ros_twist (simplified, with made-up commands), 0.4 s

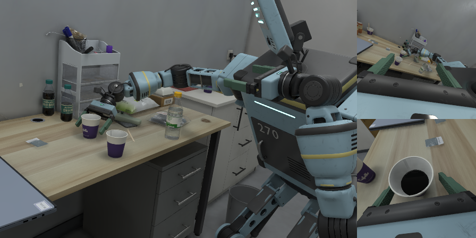R 566 -575 41, 69 41 -60, 52 -86 0, 110. L 410 62 407, 15 -99 -7, -95 -17 28, 110. Camera 1060 691 547, -57 -77 -30, -82 55 14

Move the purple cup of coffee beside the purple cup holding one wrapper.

right_twist: {linear: {x: -0.002, y: 0.000, z: -0.001}, angular: {x: 0.02, y: 0.01, z: 0.00}}
right_gripper: {position: 0.110}
left_twist: {linear: {x: 0.000, y: 0.000, z: 0.000}, angular: {x: 0.00, y: 0.00, z: 0.00}}
left_gripper: {position: 0.110}
